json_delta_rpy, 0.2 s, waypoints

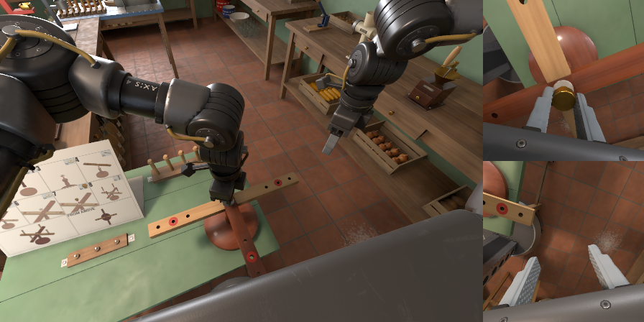R 400 -357 312, 0 0 -100, 61 -79 0, 65. L 373 -58 208, 0 0 -100, 87 -49 0, 29. Base. Camera 122 -21 703, 58 -17 -80, -28 -96 0

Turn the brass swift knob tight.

{"right": {"position": {"x": 0.9, "y": 1.2, "z": -0.1}}, "left": {"position": {"x": -1.0, "y": 0.6, "z": -0.1}, "rotation": {"roll": 0.0, "pitch": 0.1, "yaw": -1.1}, "grip": 0.17}}
